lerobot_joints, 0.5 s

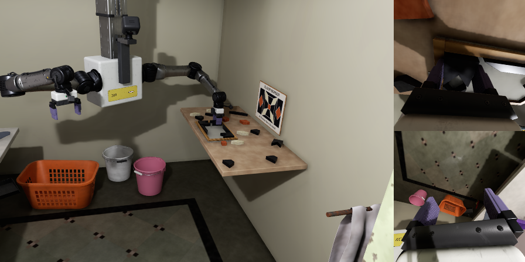R joints 154 84 -134 111 103 -106 27, 378 -492 1131, 0 0 -100, 0 -100 0, 94. L joints 75 86 -96 101 85 -69 74, 397 551 852, 0 0 -100, 85 -53 1, 58. Torso joints 302. Base. Camera 1683 -1077 1636, -62 68 -39, 72 69 6
{"right_j1.pos": 154.1, "right_j2.pos": 83.8, "right_j3.pos": -134.2, "right_j4.pos": 111.2, "right_j5.pos": 102.7, "right_j6.pos": -106.2, "right_j7.pos": 26.5, "right_grip.pos": 100, "left_j1.pos": 74.6, "left_j2.pos": 85.8, "left_j3.pos": -95.7, "left_j4.pos": 100.8, "left_j5.pos": 84.8, "left_j6.pos": -69.3, "left_j7.pos": 74.0, "left_grip.pos": 62, "t1.pos": 301.8, "forward.pos": 0.0, "left.pos": 0.0, "turn_left.pos": 0.0}

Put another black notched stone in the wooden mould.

{"right_j1.pos": 154.1, "right_j2.pos": 83.8, "right_j3.pos": -134.2, "right_j4.pos": 111.2, "right_j5.pos": 102.7, "right_j6.pos": -106.2, "right_j7.pos": 26.6, "right_grip.pos": 100, "left_j1.pos": 74.4, "left_j2.pos": 85.8, "left_j3.pos": -95.7, "left_j4.pos": 100.7, "left_j5.pos": 84.6, "left_j6.pos": -69.2, "left_j7.pos": 74.3, "left_grip.pos": 78, "t1.pos": 301.8, "forward.pos": 0.1, "left.pos": 0.0, "turn_left.pos": 0.0}
